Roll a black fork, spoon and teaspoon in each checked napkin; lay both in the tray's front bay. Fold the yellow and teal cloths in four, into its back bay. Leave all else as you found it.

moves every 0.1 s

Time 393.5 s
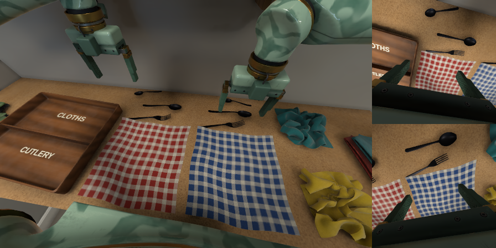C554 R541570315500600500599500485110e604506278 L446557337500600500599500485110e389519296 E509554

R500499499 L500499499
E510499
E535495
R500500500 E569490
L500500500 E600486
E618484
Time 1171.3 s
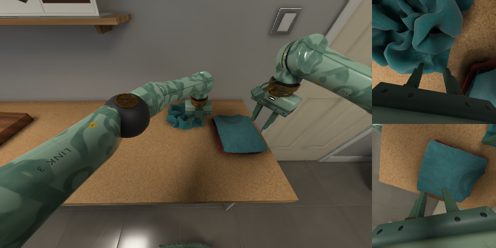C545 R565578329500600500442500581037e618540281 L513609356500600500600500502046e469542299 E500546

L500503500
L500503499
L500503499500500500495
L499503499
R500500500 L500503499500500500497
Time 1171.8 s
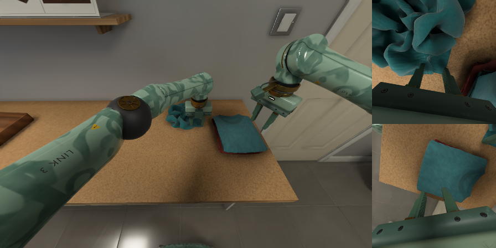C545 R565578329500600500442500581037e618540282 L513610356500600500600500502041e470543299 E500546

L500503499500500500490
L500503499500500500495
L500503499500501500504
L499503499500501500496
L499503500500500500500
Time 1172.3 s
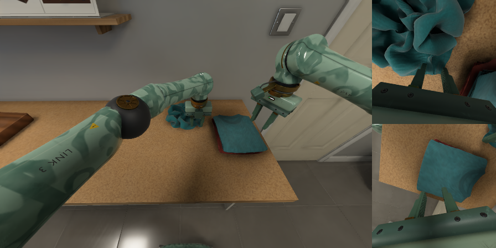C545 R565578329500600500442500581037e618540282 L513610356500600501600500501035e469543299 E500546

L498503500
hold
L499502500500500500494
hold
L499503499500500500495
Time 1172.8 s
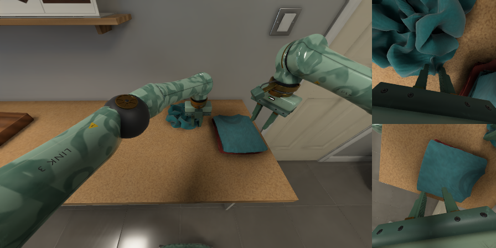C545 R565578329500600500442500581037e618540282 L513610356500600501600500501024e469542299 E500546

hold
L499503499500500500494
hold
L499502499499500500495
L498503499
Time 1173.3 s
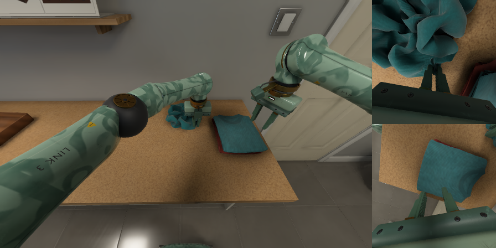C545 R565578329500600500442500581037e618540282 L512610356500600500600500502009e468542300 E500546

L499503499500500500497
hold
L499503499500500500497
L498503499
hold
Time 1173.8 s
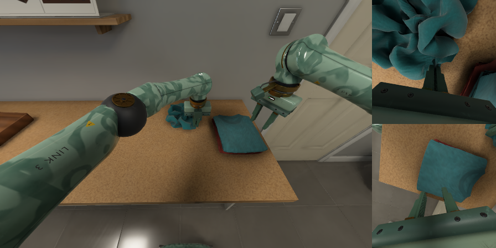C545 R565578329500600500442500581037e618540282 L512610356500600501600500501003e467542300 E500546

L498503499500500500504
hold
hold
hold
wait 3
L500493496
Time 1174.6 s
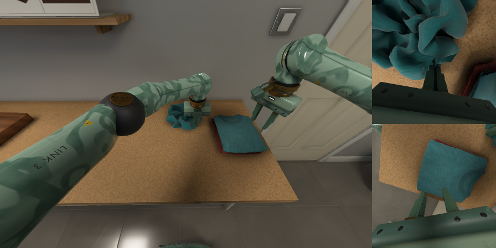C545 R565578329500600500442500581037e618540282 L512610356500600501600500501003e466542300 E500546

L500488493499500501500
L500487490
L500491487499501500500
L499494483499502500500
L499496480499503500500
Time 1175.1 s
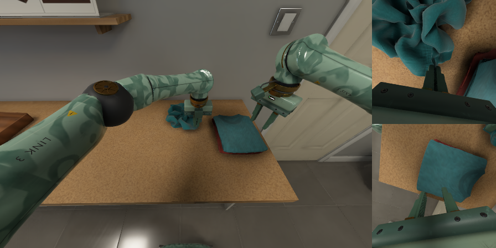C545 R565578329500600500442500581037e618540281 L512605352499600500600501501003e460536303 E500546

L499497476499503500500
L499497473500503500500
L498498471500503500500
L497499471499503500500
L497500471499504500500e486487500
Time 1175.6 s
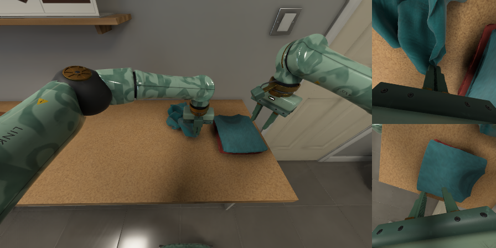C545 R565578329500600500442500581037e618540281 L512604337500600500600500495003e450530304 E500546

L496500471499505500500e488488500
L494500471499506501500
L492500472499506500500
L490500472500507500500
L487500473500508500500
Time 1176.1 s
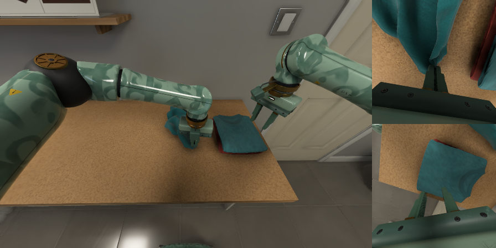C545 R565578329500600500442500581037e618540281 L509604324500600500599500486003e442525304 E500546

L485500473499507501500
L484500474499507501500
L483500477499507500500
L483500479499507500500
L483501481500507500500
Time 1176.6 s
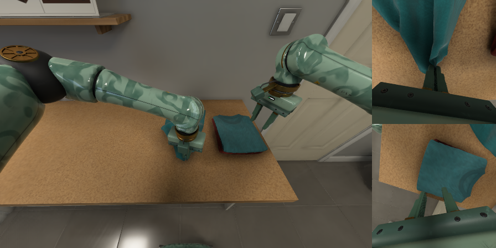C545 R565578329500600500442500581037e618540281 L500604310500600499596500471003e433522303 E500546

L482501483500506500500
L481500484500505500500
L480500485499505501500
L480500486500505501500
L480501488500505500500
